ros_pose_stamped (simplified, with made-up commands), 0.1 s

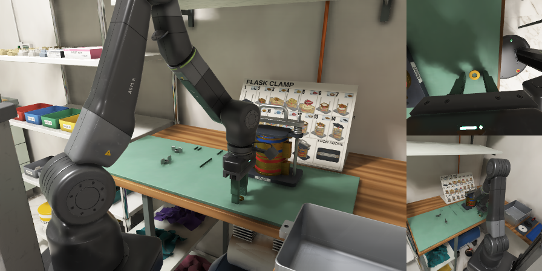R 321 -301 22, 0 0 -100, -95 32 0, 40. Base. Camera -401 -358 448, 92 20 -33, 20 -98 -2
pose: {position: {x: 0.3211, y: -0.3007, z: 0.0220}, orientation: {x: 0.582, y: -0.813, z: -0.001, w: 0.000}}
gripper: {position: 0.0397}
base: {forward: 0.0000, left: 0.0000, turn_left: 0.000}

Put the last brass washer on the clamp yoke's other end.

pose: {position: {x: 0.3209, y: -0.3006, z: 0.0215}, orientation: {x: 0.581, y: -0.814, z: -0.002, w: 0.001}}
gripper: {position: 0.0000}
